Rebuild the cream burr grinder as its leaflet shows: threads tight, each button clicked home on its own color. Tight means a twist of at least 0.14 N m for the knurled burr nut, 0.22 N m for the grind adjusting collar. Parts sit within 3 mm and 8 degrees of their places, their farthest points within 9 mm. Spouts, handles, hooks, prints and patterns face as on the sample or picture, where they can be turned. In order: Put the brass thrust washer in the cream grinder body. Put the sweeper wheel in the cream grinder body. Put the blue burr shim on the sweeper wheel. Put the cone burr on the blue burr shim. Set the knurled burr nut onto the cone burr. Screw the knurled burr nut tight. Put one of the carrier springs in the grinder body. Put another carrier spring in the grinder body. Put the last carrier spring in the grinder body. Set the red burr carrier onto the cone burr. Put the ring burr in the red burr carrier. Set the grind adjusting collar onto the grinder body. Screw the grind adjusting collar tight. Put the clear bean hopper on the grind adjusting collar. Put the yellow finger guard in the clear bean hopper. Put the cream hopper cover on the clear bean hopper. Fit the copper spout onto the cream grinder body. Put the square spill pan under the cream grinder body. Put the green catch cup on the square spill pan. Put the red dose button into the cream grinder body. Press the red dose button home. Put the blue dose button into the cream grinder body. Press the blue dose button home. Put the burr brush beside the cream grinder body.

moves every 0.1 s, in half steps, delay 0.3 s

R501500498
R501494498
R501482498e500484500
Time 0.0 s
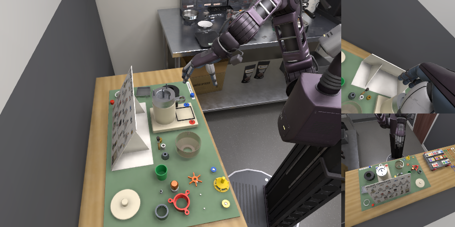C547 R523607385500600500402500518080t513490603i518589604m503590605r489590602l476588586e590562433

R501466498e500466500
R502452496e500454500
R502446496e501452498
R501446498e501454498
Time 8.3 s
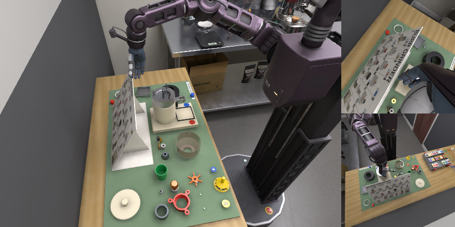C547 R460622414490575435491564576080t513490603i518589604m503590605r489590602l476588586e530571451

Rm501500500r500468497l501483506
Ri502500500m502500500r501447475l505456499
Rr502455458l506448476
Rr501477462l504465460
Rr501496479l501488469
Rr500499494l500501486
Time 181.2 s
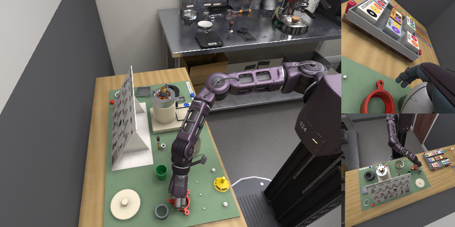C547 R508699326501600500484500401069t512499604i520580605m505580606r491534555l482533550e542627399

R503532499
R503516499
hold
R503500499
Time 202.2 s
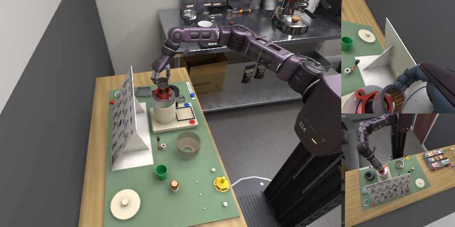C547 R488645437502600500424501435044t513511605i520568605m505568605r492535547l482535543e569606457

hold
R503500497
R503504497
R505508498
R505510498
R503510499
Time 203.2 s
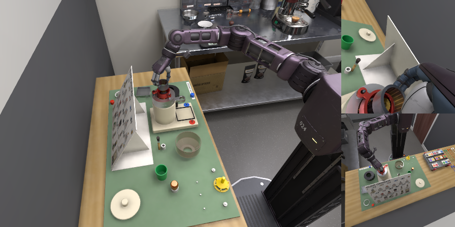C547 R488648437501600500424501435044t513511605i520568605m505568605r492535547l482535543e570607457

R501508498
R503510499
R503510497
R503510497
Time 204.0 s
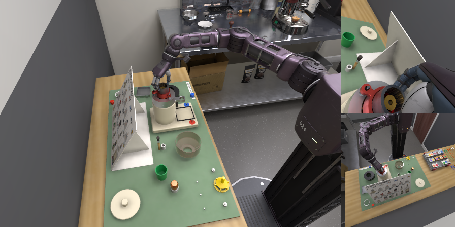C547 R488653437502600500424501435044t513511605i520568605m505568605r492535547l482535543e570609457

R503510497
R503508497
R502506496
R501502498
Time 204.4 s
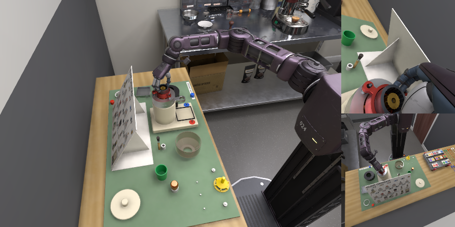C547 R488656437502600500424501435044t513511605i520568605m505568605r492535547l482535543e570610458

hold
R503500499m500490498r500501500
hold
Rt501518497i499491499m500492499
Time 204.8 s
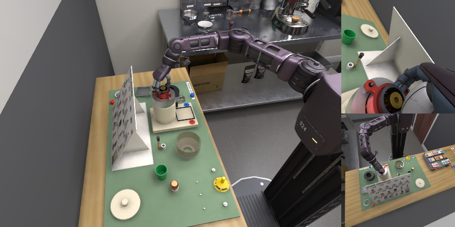C547 R488657437501600500424501435044t513511605i520567605m505568605r492536547l482535543e570610457

Rt500507500i500497500m500497500
Rt500499500i500501500m500501500r500499500
Rt500497500i500503500m500503500
Rt500496500i500505500m500505500
Rt500494500i500507500m500507500r500500501l500500501
Rt500496500i500504500m500507500r500499505l500498504
Rt500498500m500507501r500499504l500499503
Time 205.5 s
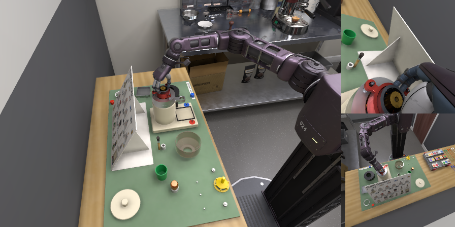C547 R488657437501600500424501435050t513508605i520571605m505570605r492535547l482535543e570610458

Rm500501501l501498503
Rt500501500m500498500r499501503l501499503
R503496497l501499503
Rr500501503l500500502
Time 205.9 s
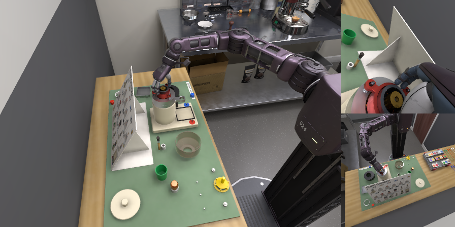C547 R488657437502600500424501435059t512504605i520575605m505577606r492534551l482533546e570610458

R503494499r500500502l500500501
R503482499l500500501
R503466499
R501470498r500499501
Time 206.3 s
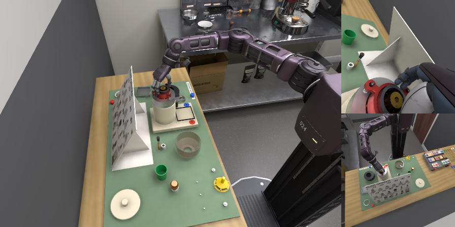C547 R488657437502600500424501435057t512504605i520575605m505575605r492535555l482533549e570610458

hold
hold
R503498497
R503498497
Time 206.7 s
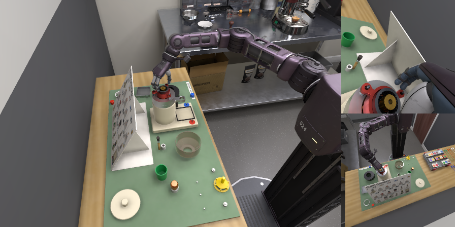C547 R488652437501600500424501435057t512505605i520575605m505575605r492534556l482532550e570609457

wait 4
R502500496
hold
hold
hold
R503478499t500496500i500504500m500504500
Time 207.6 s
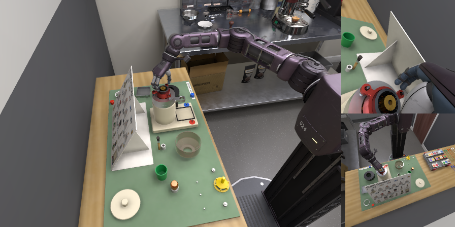C547 R488652437502600500424501435057t512505605i520575605m505575605r492534556l482532550e570609457

R503462499
R503466497i500503500m500503500
hold
hold
hold
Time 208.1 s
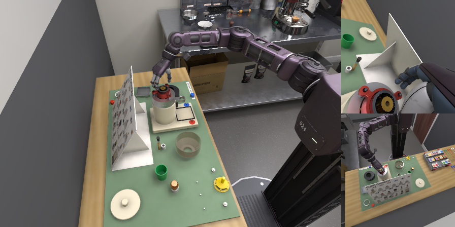C547 R488648437501600500424501435064t512501605i520578605m505578605r492534556l482532550e570607457

B500497500
B500489500
B500478500
B500467501
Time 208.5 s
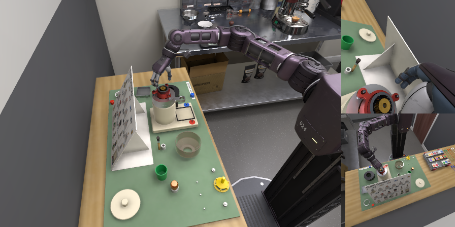C547 R488647437502600500424501435065t512501605i520578605m505578605r492534556l482532550e570607458

B500458501
B500451501
B500447501
B500445501
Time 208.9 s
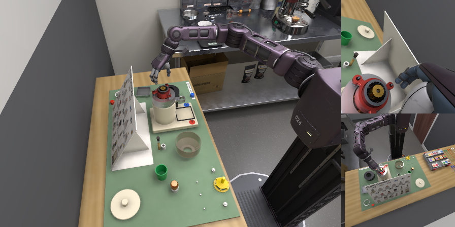C547 R486647449501600500424501435065t512501605i520578605m505578605r492534556l482532550e567607470

B500447501
B501451501
B501458501
B500466501
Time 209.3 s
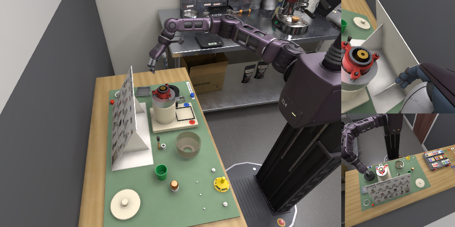C547 R482648471502600500424501435065t512501605i520578605m505578605r492534556l482532550e563607492

B500477500
B500488500
hold
R502496494500500500500
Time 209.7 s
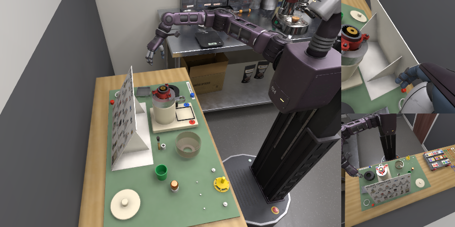C547 R478648485502600500424501435065t512501605i520578605m505578605r492534556l482532550e560607506

hold
R501500503
hold
hold
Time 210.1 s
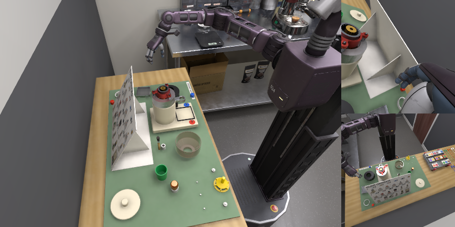C547 R478647485502600500424501435065t512501605i520578605m505578605r492534556l482532550e560607507

hold
R513518495500492500500
R525538493500484500500
R533558494500476500500
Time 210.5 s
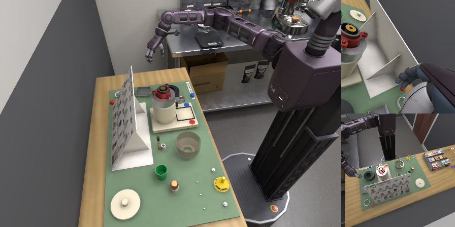C547 R478647486502600500424501435065t512501605i520578605m505578605r492534556l482532550e559607507

R535562493499470502500
R536564492499466502500
R537562490499466502500
R536562492500464500500
